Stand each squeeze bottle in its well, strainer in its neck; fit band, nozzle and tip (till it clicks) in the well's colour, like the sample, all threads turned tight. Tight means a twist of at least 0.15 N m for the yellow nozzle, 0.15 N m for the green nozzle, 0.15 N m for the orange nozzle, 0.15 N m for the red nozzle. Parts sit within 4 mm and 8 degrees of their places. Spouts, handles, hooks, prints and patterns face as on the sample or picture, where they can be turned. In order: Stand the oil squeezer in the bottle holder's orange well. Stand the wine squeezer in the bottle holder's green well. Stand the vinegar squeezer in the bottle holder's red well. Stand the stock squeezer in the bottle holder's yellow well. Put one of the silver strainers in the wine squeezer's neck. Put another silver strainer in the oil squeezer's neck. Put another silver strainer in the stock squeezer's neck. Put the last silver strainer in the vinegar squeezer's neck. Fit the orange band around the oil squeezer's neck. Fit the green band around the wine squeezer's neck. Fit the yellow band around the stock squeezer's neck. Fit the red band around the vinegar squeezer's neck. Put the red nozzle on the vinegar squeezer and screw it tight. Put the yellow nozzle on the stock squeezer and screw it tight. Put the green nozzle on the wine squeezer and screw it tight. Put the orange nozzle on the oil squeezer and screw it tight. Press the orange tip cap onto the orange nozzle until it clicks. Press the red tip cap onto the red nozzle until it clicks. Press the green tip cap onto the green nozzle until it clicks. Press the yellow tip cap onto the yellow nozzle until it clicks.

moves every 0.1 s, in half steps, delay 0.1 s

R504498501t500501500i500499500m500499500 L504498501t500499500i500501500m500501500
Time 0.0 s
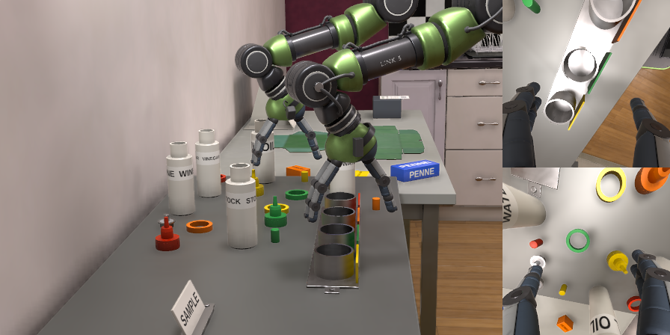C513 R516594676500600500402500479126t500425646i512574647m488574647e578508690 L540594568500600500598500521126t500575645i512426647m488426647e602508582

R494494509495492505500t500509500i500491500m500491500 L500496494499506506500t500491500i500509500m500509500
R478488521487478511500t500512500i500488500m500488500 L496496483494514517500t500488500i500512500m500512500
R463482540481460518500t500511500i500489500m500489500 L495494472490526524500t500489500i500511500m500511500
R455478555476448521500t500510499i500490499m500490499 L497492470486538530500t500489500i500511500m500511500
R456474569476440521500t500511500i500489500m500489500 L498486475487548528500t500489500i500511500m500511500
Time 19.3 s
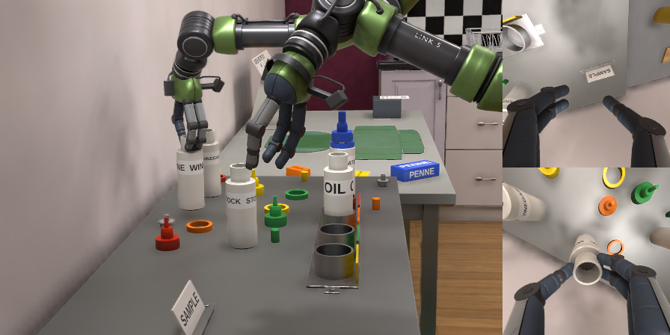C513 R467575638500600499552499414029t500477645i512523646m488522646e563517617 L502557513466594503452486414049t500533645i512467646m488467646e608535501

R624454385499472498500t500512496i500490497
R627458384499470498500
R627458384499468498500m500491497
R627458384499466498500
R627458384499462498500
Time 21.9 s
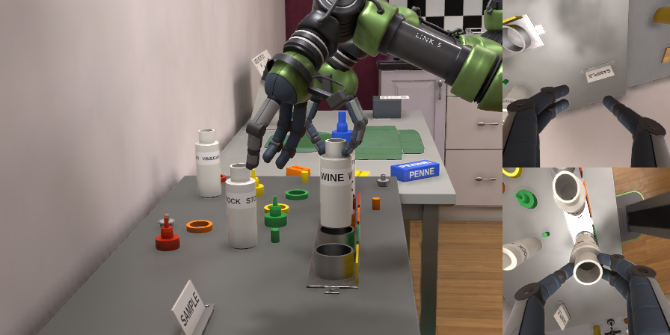C513 R534569577504600499595496469028t500477644i512523646m488522646e621535614 L502557513466594503452486414049t500533645i512467646m488467646e607535501

R504520501
R502522500
R502518500
hold
hold
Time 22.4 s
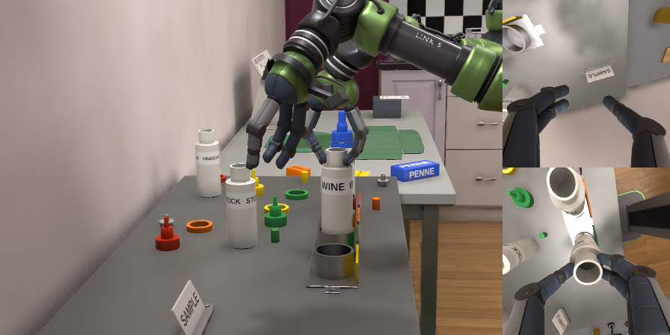C513 R534573577504600499595496469028t500477644i512523646m488522646e622535614 L502557513466594503452486414049t500533645i512467646m488467646e607535501

hold
hold
R502514500
R502528500
R502540500
R502540500t500508498i500492498m500493498
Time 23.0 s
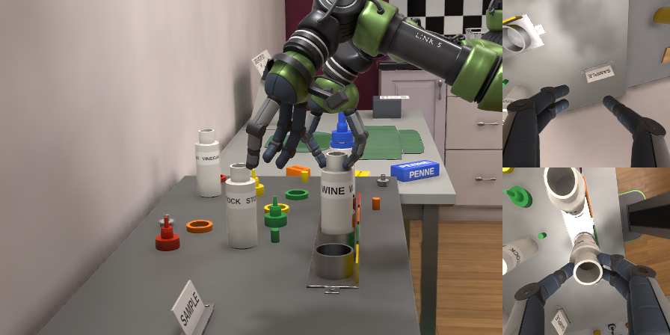C513 R534576577503600499595496469028t500477644i512523646m488522646e623535615 L502557513466594503452486414049t500533645i512467646m488467646e607535501

R502530500t500503499i500497499m500498499
R502518500t500499500i500501500m500501500
R502508500t500498500i500502500m500502500
Rt500497500i500503500m500503500
R504500501t500496500i500504500m500504500
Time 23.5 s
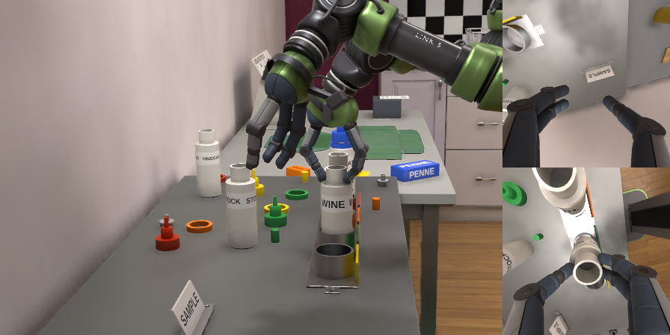C513 R534581577503600499595496469033t500475645i512525647m488524646e623535615 L502557513466594503452486414049t500533645i512467646m488467646e607535501

R502492500t500492500i500507500m500508500
R501470504
R495448511499508504500t500496501
R482430537491540520500
R470426562482576539500
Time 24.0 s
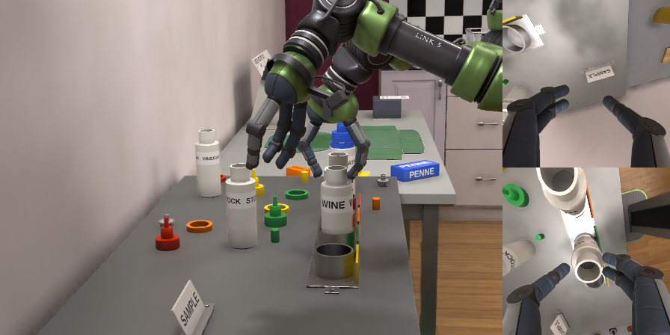C513 R533576578502600498595497468048t500467645i512532647m488532646e623535615 L502557513466594503452486414049t500533645i512467646m488467646e607535501

R462440585472610553500
R455458594465628557500
R455478594457634555500
R454490590452634550500
R456498584447628546500
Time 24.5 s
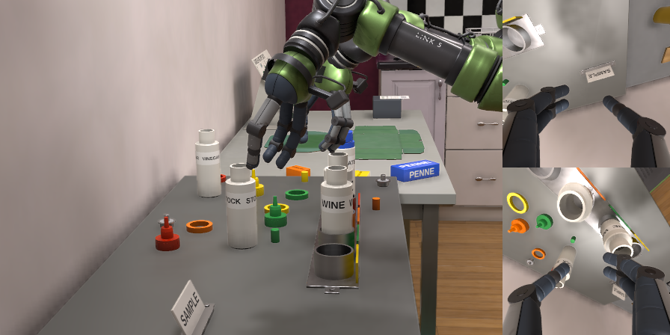C513 R524567594465593489546507411048t500467646i512532647m488532646e630534617 L502557513466594503452486414049t500533645i512467646m488467646e607535501

R457502578442624543500
R460502575436618539500
R463504573433612537500
R463504571430606534500
R464504569426602531500
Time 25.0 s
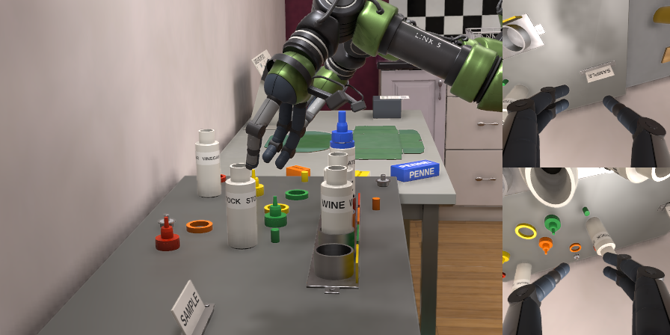C513 R515567609435576495471469410048t500467646i512532647m488532646e629535614 L502557513466594503452486414049t500533645i512467646m488467646e607535501

R464502567422598530500
R465502565419594527500
R465502563417590524500
R465502563416586522500
R465502563415584520500
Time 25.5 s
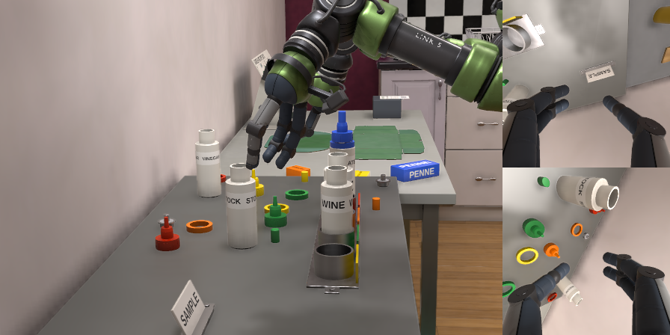C513 R507568622422562505439426471048t500467646i512532647m488532646e624535612 L502557513466594503452486414049t500533645i512467646m488467646e607535501

R466502561413582517500
R466502561414582515500
R466500561413582511500
R466500561413582509500
R463498563412582506500
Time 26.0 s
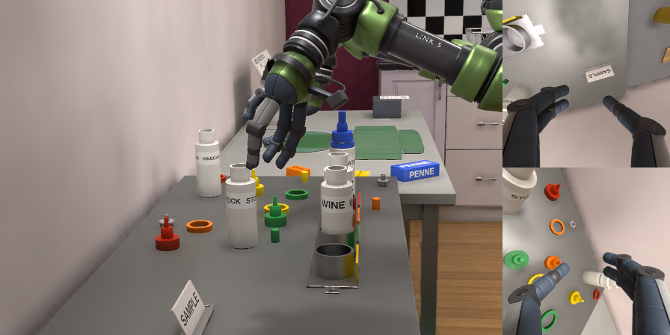C513 R500569633421560513450424541048t500467646i512532647m488532646e618535612 L502557513466594503452486414049t500533645i512467646m488467646e607535501

R463500563413584503500
R463500565413584501500
R461498564414588497500
R460498566417590493500
R460498568418594489500
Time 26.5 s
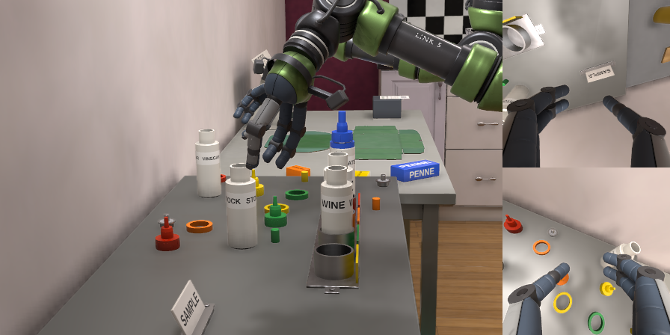C513 R492569647431570519497471596048t500467646i512532647m488532646e607534618 L502557513466594503452486414049t500533645i512467646m488467646e607535501

R457500570421598486500
R457500572424602481500
R455500573430606476500
R451498578433610471500
R446500583439614466500
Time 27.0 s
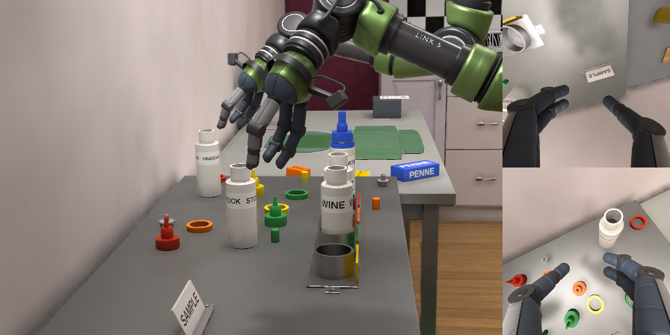C513 R483570661455588518560515579048t500467646i512532647m488532646e593531625 L502557513466594503452486414049t500533645i512467646m488467646e607535501

R439502592444618459500
R437506595450618454500
R440510588460602453500
R453514573473578460500
R472512546485548471500
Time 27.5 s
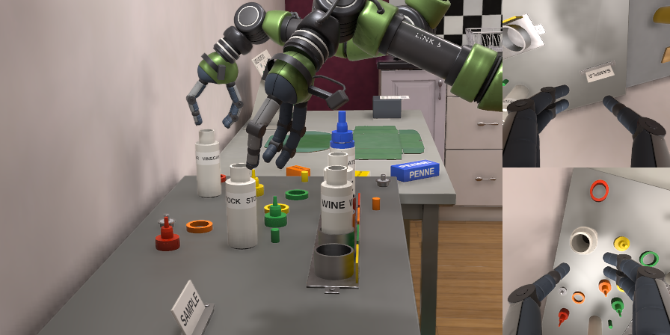C513 R473572677489599506598510517048t500467646i512533647m488532646e573520636 L502557513466594503452486414049t500533645i512467646m488467646e608535501

hold
hold
hold
hold
hold
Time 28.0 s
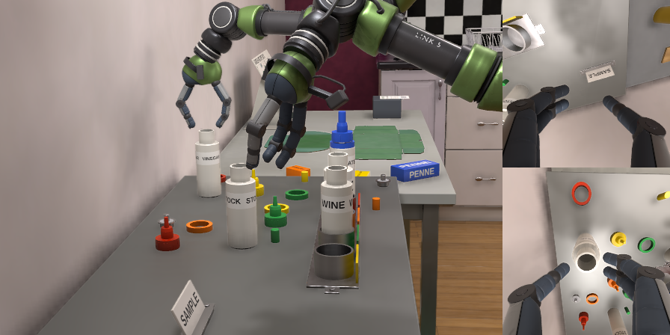C513 R470573683502600500600498495048t500467646i512533647m488532646e563511642 L502557513466594503452486414049t500533645i512467646m488467646e608535501

hold
R500516498 L499494510500506500500
R501534496t500504500i500496500m500496500 L497490526499512498500
R503542497i500498500m500498500 L494492556497522495500
R503540497t500507498i500495499m500495499 L489500584496530493500
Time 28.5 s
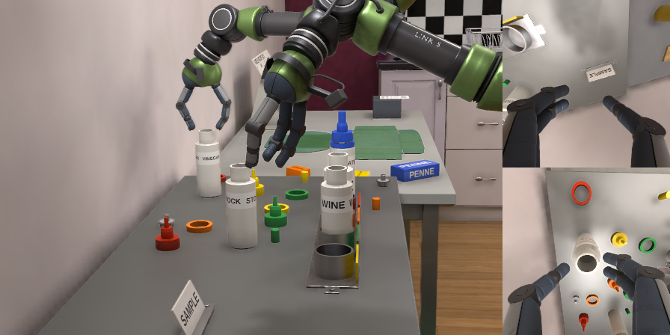C513 R470576682502600500600498496045t500469646i512531647m488531647e562511642 L502557515467594504449486415049t500533645i512467646m488467646e606535502

R502528499t500506500i500495500m500495500 L486510612495538488500
R500516498t500505500i500495500 L484518628493544486500
Rt500504501i500496501m500496501 L482522636494550484500
Rt500505500i500495500m500496500 L483524638492552482500
R502498499t500505500i500495500m500495500 L483524638490552481500
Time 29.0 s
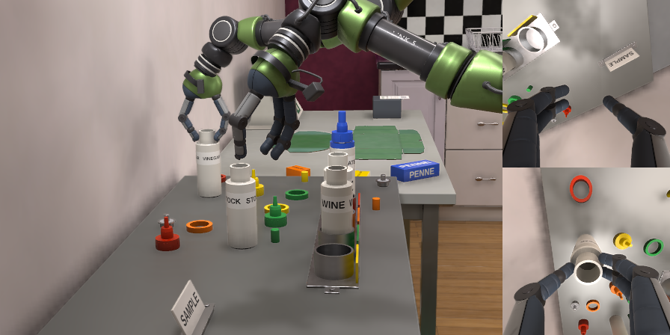C513 R469581682502600500600498496032t500476646i512525647m488525647e562510642 L498559537477597508427488433049t500533645i512467646m488467646e595535507

R504496499t500502499i500498499m500498499 L483526640490550481500
R505478497t500507497i500494498m500495498 L481526640490550481500
R510458494t500512495i500491497m500491497 L481526640490548483500
R526434480500496500500t500513495i500490497m500490497 L483526640490546483500
R549424463500490500500t500512496 L483526638489542485500
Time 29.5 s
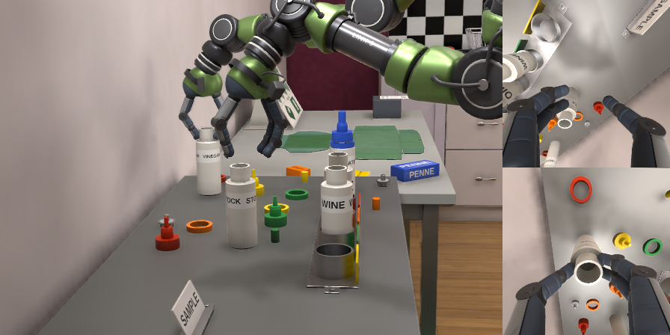C513 R470578682502600500600498496029t500478645i512524647m488524646e564512641 L494565565492600505408495462049t500533645i512467646m488467646e581531520

R579428442500480500500 L485528632491538485500
R604440425500470500500 L486530620495532488500
R622460411500460498500i500489497 L491530593496524493500
R632476404500452498500 L494528563499518496500
R637488399500444498500 L498518532
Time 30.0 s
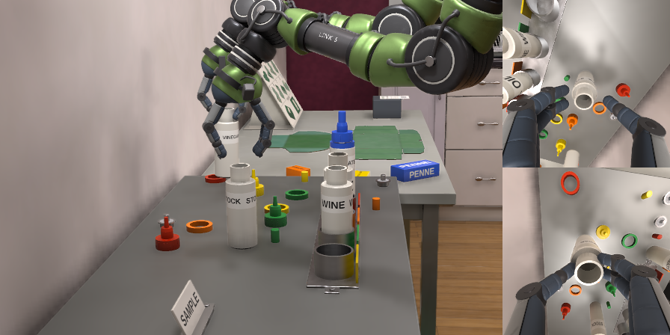C513 R486567671502600501599498512028t500478644i512524647m488524646e581526631 L491571589501600500401501484049t500533645i512467646m488467646e570524533

R640492397500440498500 L500510515
R640496397499438498500
R640496397499438498500 L502500499500500500500
R640498397499438498500
R639498399499440498500
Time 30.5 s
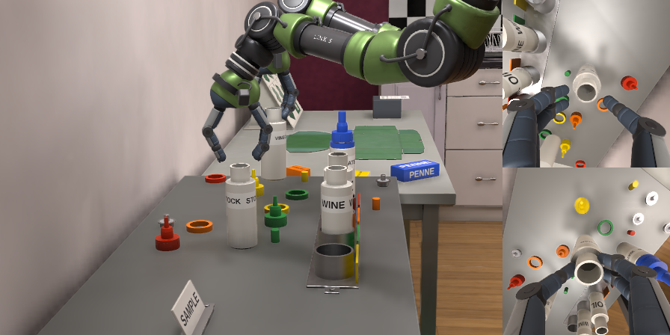C513 R513565652502600502587497549028t500478644i512524647m488524646e604534620 L491573592502600500401502487049t500533645i512467646m488467646e570524534

R637500401499442498500 L500498498
R629504405499448498500
R607512422499460498500
R577516441499472498500
R546514464500484498500
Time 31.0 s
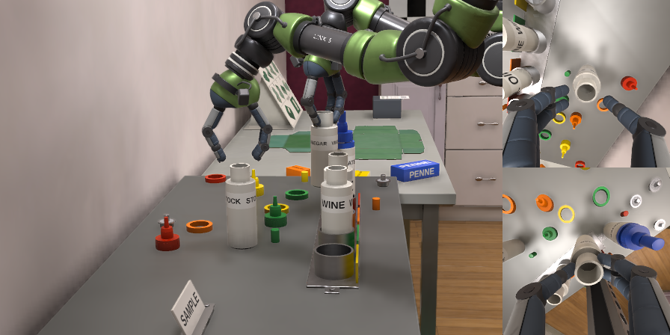C513 R538566635501600503565497576028t500478644i512524647m488524646e624535609 L491573592502600500401502487049t500533645i512467646m488467646e569524534

hold
hold
hold
hold
hold
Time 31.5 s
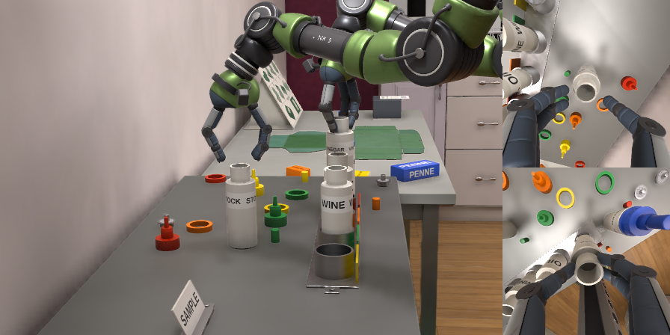C513 R541568632502600503561496579028t500478644i512524647m488524646e627535608 L490573592502600500401502487049t500533645i512467646m488467646e569523534

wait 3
R501500496
hold
hold
R503498497
hold
hold
R502504499 L503518497
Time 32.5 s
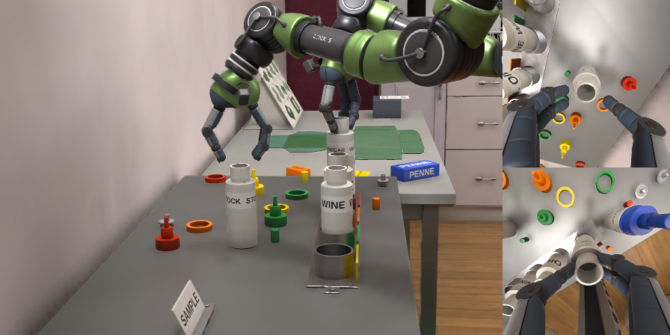C513 R542568631502600503561496579028t500478644i512524647m488524646e627535608 L491573592502600500401502487049t500533645i512467646m488467646e569524534

R500510498 L501536494t500496500i500504500m500504500
R500516498 L501548494
R500518498 L501544494t500495500i500505500m500505500
R502520499 L503530497t500495500i500504500m500504500
R502522499 L502518499t500496500i500504500m500504500
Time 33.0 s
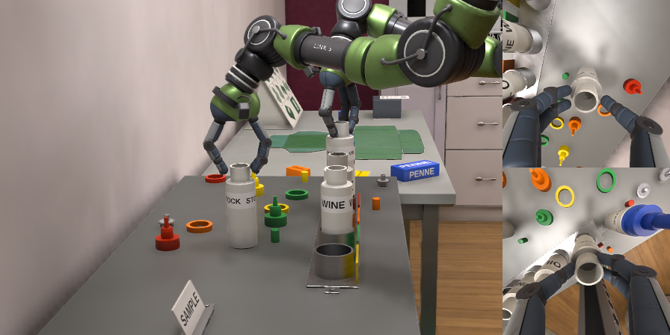C513 R541571631502600503561496579028t500478644i512524647m488524646e627535608 L491580591502600500401502487039t500528645i512472646m488472646e570524534

Lt500496500i500504500m500504500
R502510499 Lt500496500i500504500m500504500
Rt500510497m500490497 Lt500496500i500504500m500504500
Lt500501500i500504500m500504500
Lt500498500i500501500m500501500
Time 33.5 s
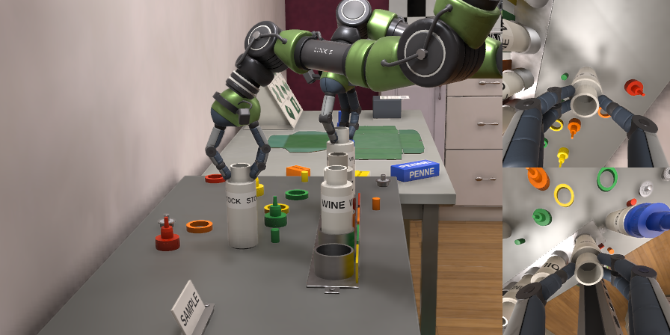C513 R541573631502600503561496579028t500478645i512524646m488524646e628535608 L491581591502600500401502487032t500525645i512476647m488476647e570524534

Lt500492498i500504499m500504499
Lt500486496i500507498m500507498
Li500509497m500509497
R502500499 L503496497t500487496i500511497m500511497
R502512499 L509488490
R503528497 L518478480502496500500
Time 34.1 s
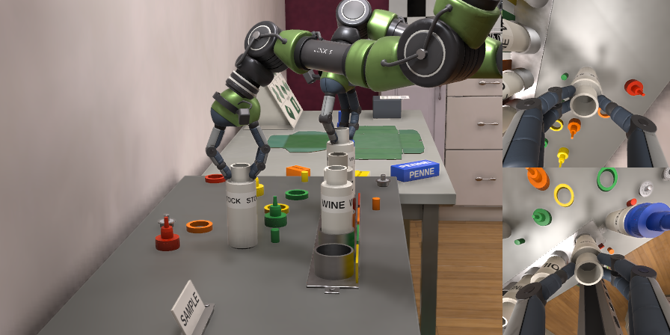C513 R541573631502600503561496579028t500478645i512524646m488524646e628535608 L491581591502600500401502487029t500522645i512477646m488477646e570524534

R503538497 L537466462502490500500
R501540496t500508498i500492498m500492498 L554458442500486500500
R500528498t500503499i500497499m500497499 L571452423500480500500
R502518499t500499500i500501500m500501500 L583450410500476500500
Rt500498500i500502500m500502500 L589452403500472498500
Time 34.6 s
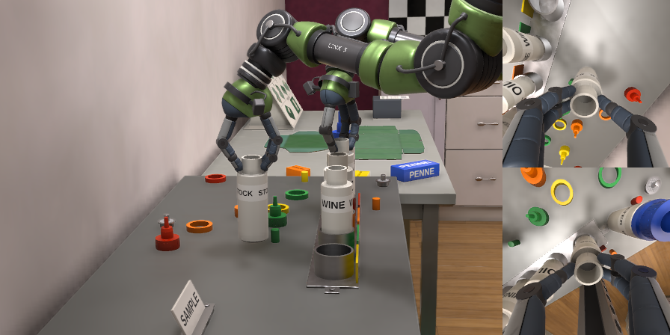C513 R541580631502600503561496579030t500477645i512524647m488524646e629535607 L499575583502600501402502479029t500522645i512477646m488477646e579530525

Rt500497500i500503500m500503500 L591454401500468498500
R500498498t500496500i500504500m500504500 L591456401499466498500
R498496500t500492500i500507500m500508500 L591458401499466498500
R489492512500504500500t500493500m500505500 L588464405499468498500
R474490529500508500500t500495500 L583474410499472498500
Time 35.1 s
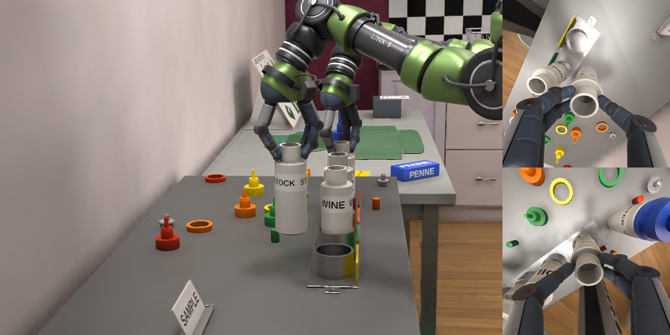C513 R541581631502600503561496579040t500472645i512529647m488529646e629535607 L515567566502600502408502461029t500522645i512477646m488477646e590534514

R448500559500518500500m500501500 L572488421499478498500
R422510586500526500500t500500501i500499500 L560502435499482498500
R403524607500532500500t500504500i500496500m500497500 L542518455
R393532619500534502500t500501500i500498500m500498500 L525528473
R396536624500536502500t500505499i500496499m500496500 L514524487500496500500
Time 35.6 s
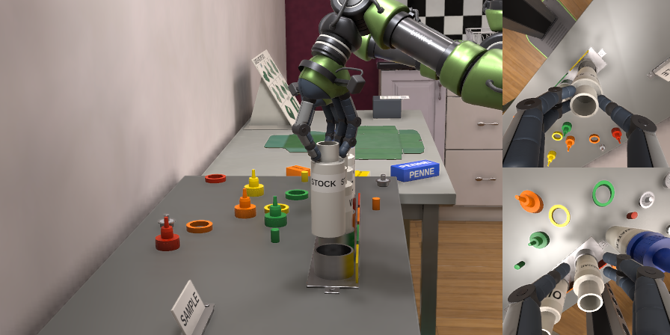C513 R529582645503600502572496570045t500469645i512531647m488531646e612535616 L529565551503600502415503447029t500522645i512477646m488477646e603535503

R408538627500536502500t500499500i500501500m500500501
R435538624501536502500i500501500m500501500 L505506497
R470536618501536502500m500501500 L502502499500500500500
R515532605501536502500 L502500499
R555530590501538502500
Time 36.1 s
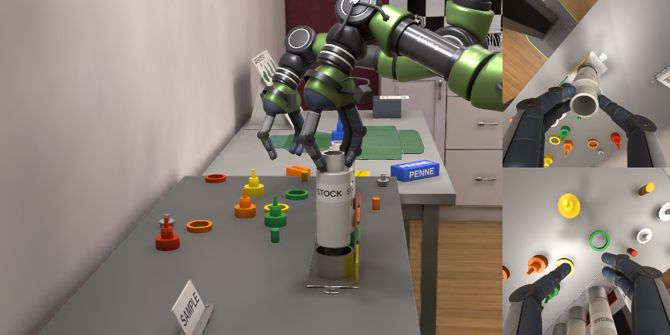C513 R514589667503600501585497553044t500469645i512530646m488530647e599532626 L530568550503600502416503446029t500522645i512477646m488477646e604535501

R596528576501542502500
R628530566501544502500
R640540556502544500500
R635550547502542500500
R601558532500532500500
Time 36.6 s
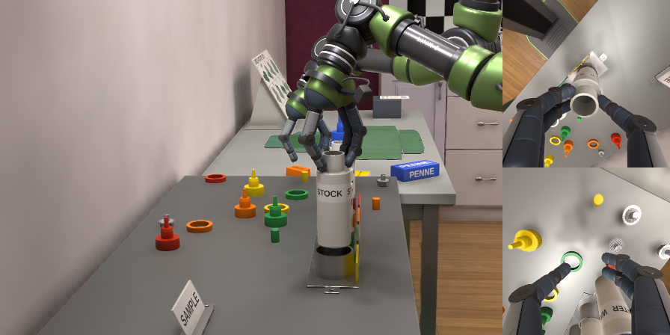C513 R533597684502600500597498524045t500469645i512531646m488530647e609534623 L530568550503600502416504447029t500522645i512477646m488477646e604535502

R563556520500520500500
R531540510
R514524502
R506508500
hold
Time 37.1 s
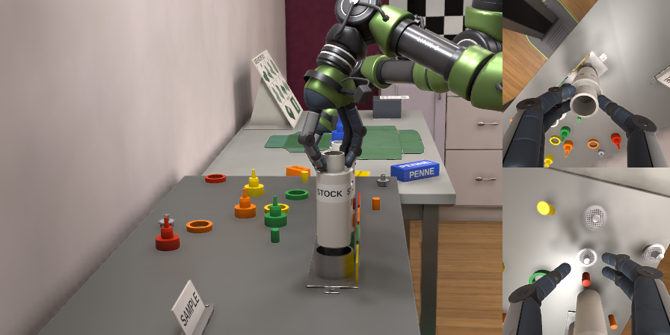C513 R544605688502600500599499513045t500469645i512531646m488530647e611535622 L529568550503600502416504446029t500522645i512477646m488477646e604535502

hold
hold
hold
hold
hold
hold
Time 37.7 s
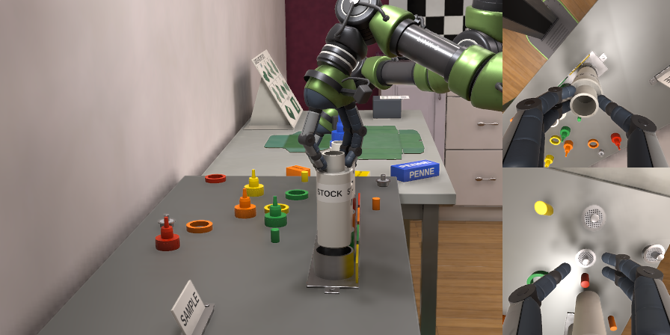C513 R544606688502600500599498513045t500469645i512531646m488530647e611535622 L530568550503600502416503446029t500522645i512477646m488477646e604535502

R500498500
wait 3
R500516498 L501504494
R499532496t500502500i500497500m500498500 L501512494
R499542496502500499500t500503500m500497500 L502516492
R499540496t500502500m500498500 L501520494
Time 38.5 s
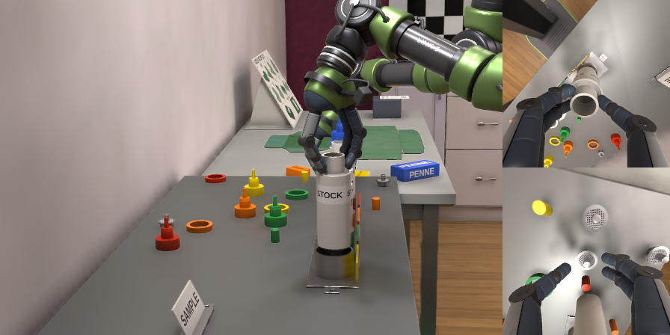C513 R543609688502600500599498513042t500470645i512529646m488529647e611534622 L530569550503600502416503447029t500522645i512477646m488477646e604535501

R500528498t500504499i500497499m500497499 L501522496
Rt500500501i500499500m500499500 L500524498
R502506500t500499500i500500501
Ri500501501m500501501 L502510499
Rm500501500
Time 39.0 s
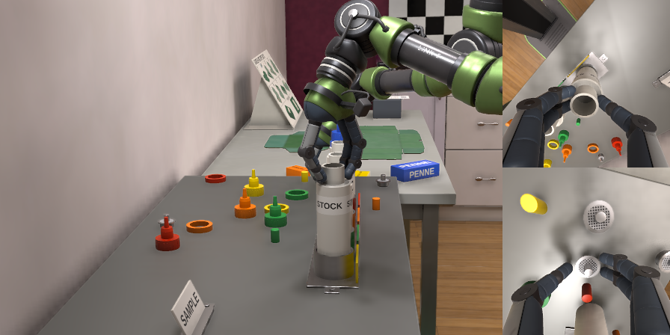C513 R543613688502600501599498513040t500471645i512528647m488528647e610534623 L529573549503600502416504446029t500522645i512477646m488477646e605535501

hold
hold
Rt500504500i500495500m500496500 L500514498t500490497i500509498m500509498
Rm500495500 L500528498t500492498i500507498m500507498
Rt500504500i500494499 L500538498t500494499i500506499m500506499
Rt500504500i500494499m500495500 L502540499t500496499i500504499m500504499
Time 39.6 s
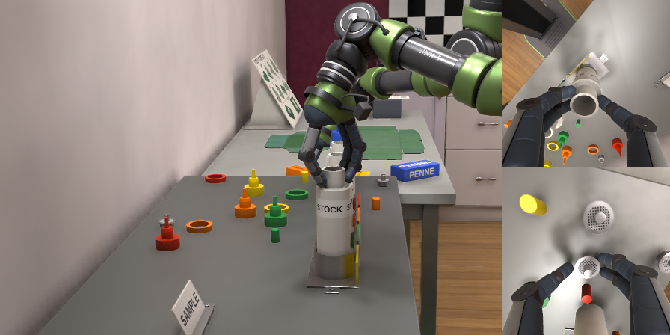C513 R543613688502600501599498513033t500474645i512524647m488525646e610534623 L529576549503600502416504447029t500523645i512477646m488477646e605535500

Rt500504500i500495500m500495500 L502530499t500498500i500501500m500501500
Rt500501500i500499500m500499500 L502518499t500500499i500499500m500499500
Rt500502499i500499499m500499499 L503508497t500501500i500498500m500498500
Lt500503500i500497500m500497500
Rt500504499i500497499m500497499 L503500497t500504500i500496500m500496500
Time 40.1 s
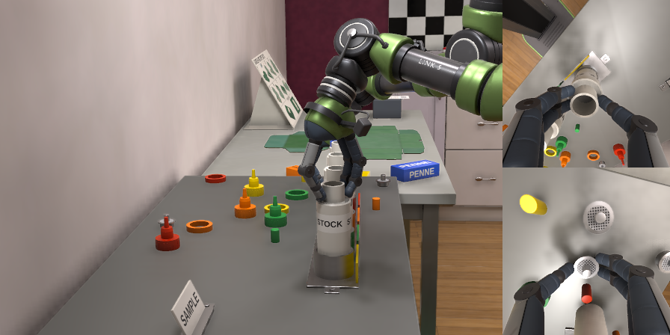C513 R543613688502600501599498513031t500475645i512522647m488523647e610534623 L530581549503600502416504447033t500524645i512475647m488475647e606535500

R500494498 L500494498t500509500i500492500m500492500
R501476496 L500480498t500507500i500494500m500494500
R500450494 L498466500
R489412485500496502500 L494452500t500502500
R477384469500490500500 L485446500t500499500i500501500m500501500
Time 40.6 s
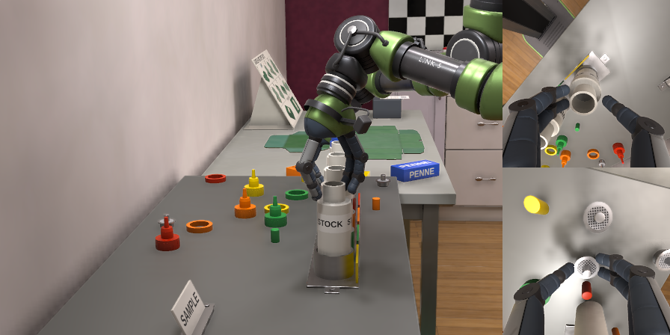C513 R543609687502600501599498513030t500475645i512522646m488523646e611535622 L529578549503600502416503446048t500533645i512468647m488468647e605535500

R454376445500482500500 L470444503t500497499i500503499m500503499
R435384422498474500500 L457446506t500499500i500501500m500501500
R417408398498468500500 L442454508500502500500t500497500i500502500m500502500
R408428382498462500500 L427462510500504500500t500500501i500501500m500501500
R412444366498458500500 L414474513500508500500
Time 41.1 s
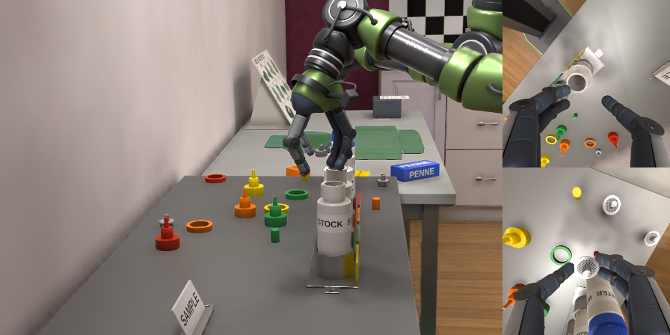C513 R532588675502600501596498527030t500475645i512522646m488523646e610535619 L522568550503600502415504447044t500531645i512469647m488469647e598535507

R426450353500458500500 L403482515502512500500t500501500
R449452343500458502500 L395490517502514500500
R474452334498458501500 L388494517501514502500
R499452333498458501500 L388498517501512502500
R516454331498458501500 L395504515501510502500
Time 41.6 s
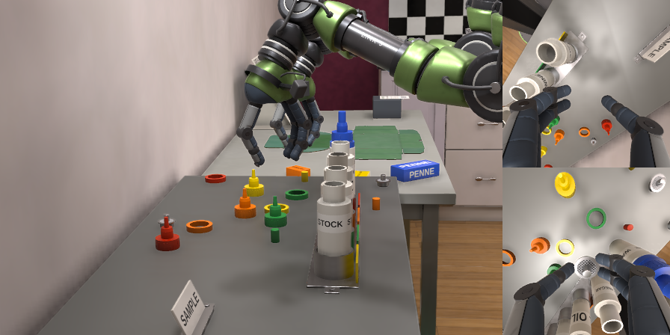C513 R521579649502600502586497551030t500475645i512522646m488523646e610535616 L504565553504600502412504453045t500531645i512470646m488470646e587533514

R528454332498456501500 L418510512
R536454334498456500500 L447514507500504502500
R541454333498454500500 L472510505
R542454333498452500500 L489506501
R542458333498450500500
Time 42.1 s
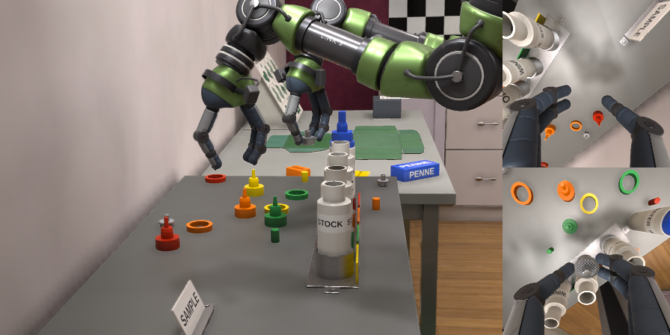C513 R526569614501600503565497576030t500475645i512522646m488523646e620535612 L489567556503600502410504457045t500531645i512470646m488470646e575530519

R542462335498448500500
R540476341498450500500
R537490355498454500500
R528514390498464500500
R520530429498476500500
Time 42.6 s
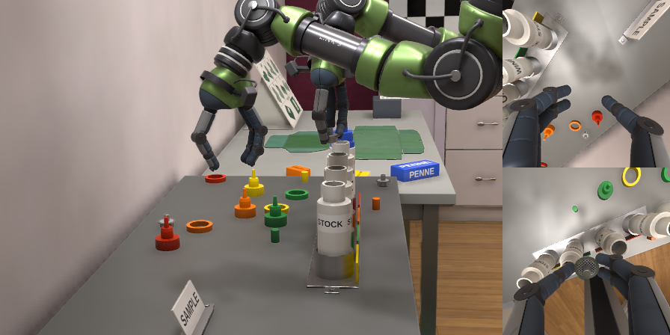C513 R533564583500600503538497593030t500475645i512522646m488523646e620535613 L488567556503600502410503457045t500531645i512470646m488470646e575530519

R511530464
hold
hold
R502502499498500500500
hold
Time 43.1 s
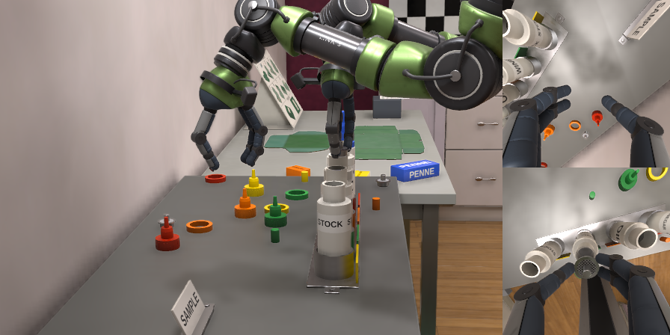C513 R535568577500600502530498595030t500475645i512522646m488523646e621535613 L488567556503600502410503457045t500531645i512470646m488470646e575530519

hold
hold
R496506499
R492514500
R492520500
R496522501
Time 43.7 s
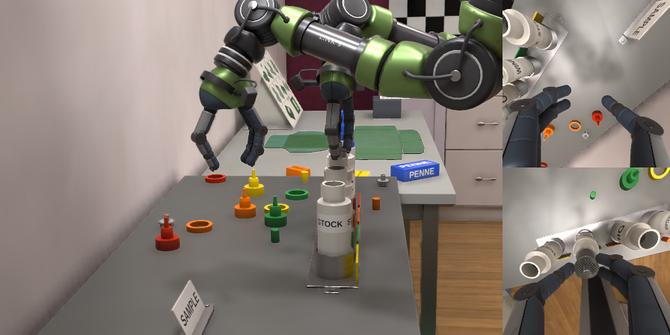C513 R534569577501600502530498595030t500475645i512522646m488523646e620535613 L488567556503600502410503457045t500531645i512470646m488470646e575530519

R500520500
R502518500
R502516499
R502514499
R502510499
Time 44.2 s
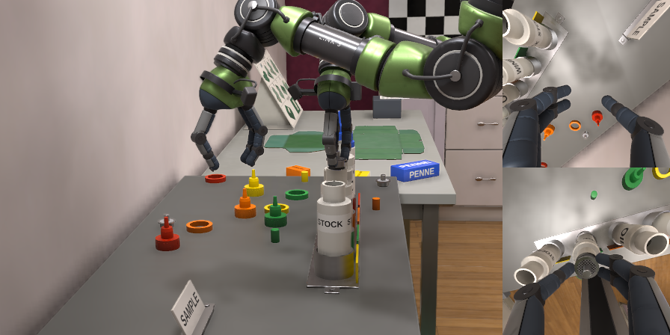C513 R534573577501600502531498595030t500475645i512522646m488523646e621535613 L488567556503600502410503457045t500531645i512470646m488470646e575530519

hold
hold
hold
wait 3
R502506500
R502512500t500502500i500498500m500498500
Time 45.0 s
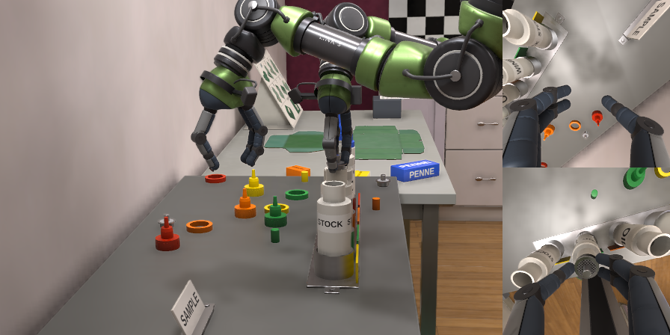C513 R534574577501600502530498595030t500475645i512522646m488523646e621535613 L488567556503600502410503457045t500531645i512470646m488470646e575530519

R502512500t500501500i500499500m500499500
R502510500t500499500i500501500m500501500
Rt500498500i500502500m500502500
Rt500496500i500504500m500504500
R500498498t500496500i500505500m500505500
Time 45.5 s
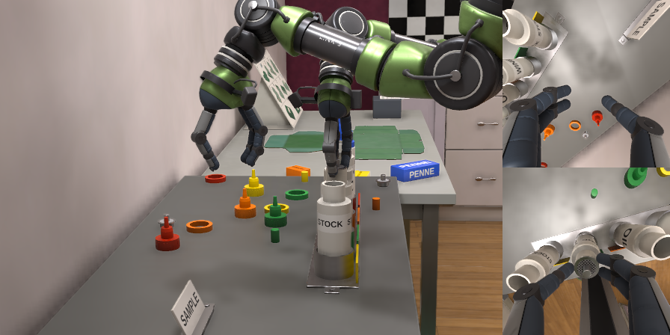C513 R534576577501600502531498595035t500473645i512524647m488525647e622535613 L488567556503600502410503457045t500531645i512470646m488470646e575530519

R500492498t500496500i500506500m500505500
R502470500
R505444505i500503500
R511412523500506500500
R521394549500514500500
